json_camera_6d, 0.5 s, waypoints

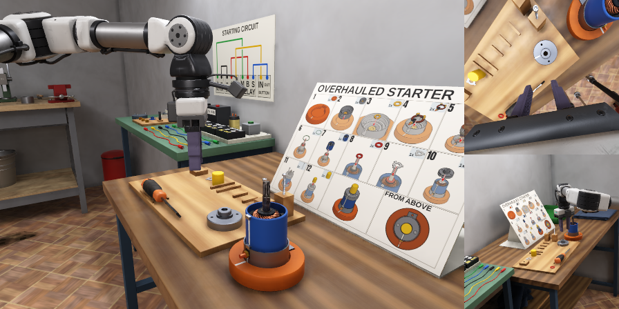R -69 12 614, 2 97 25, 3 25 -97, 38. Camera 298, -2 -97 -25
{"arm": {"position": [-0.069, 0.012, 0.614], "rotation": [0.999, -0.030, 0.022, 0.029, 0.247, -0.969], "gripper": 0.038}}

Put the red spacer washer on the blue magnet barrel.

{"arm": {"position": [-0.184, 0.022, 0.773], "rotation": [0.973, 0.037, -0.228, -0.230, 0.247, -0.941], "gripper": 0.038}}
